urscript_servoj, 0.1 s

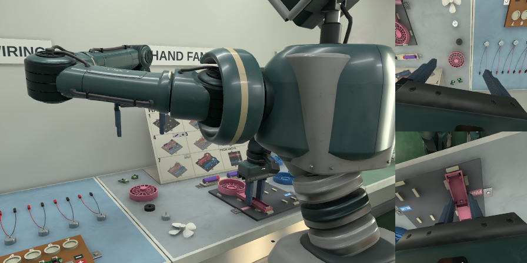R joints 89 8 -115 119 -107 69 -79, 277 12 26, 6 2 -100, -25 97 0, 31. L joints 111 73 -98 117 100 -98 44, 380 330 233, 1 0 -100, 1 100 0, 110. Torso joints 384. Base. Camera -486 440 417, 93 -30 -21, -31 -95 1
servoj([1.5605, 0.1383, -2.0062, 2.0782, -1.8657, 1.2028, -1.3872]) # right
rq_move(182) # right
servoj([1.9324, 1.2817, -1.7053, 2.0405, 1.7537, -1.7099, 0.7593]) # left
rq_move(0) # left
set_torso([0.384])
set_base([0.000, 0.000, 0.0000])

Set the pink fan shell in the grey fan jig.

servoj([1.5560, 0.1413, -2.0065, 2.0802, -1.8646, 1.1984, -1.3886]) # right
rq_move(191) # right
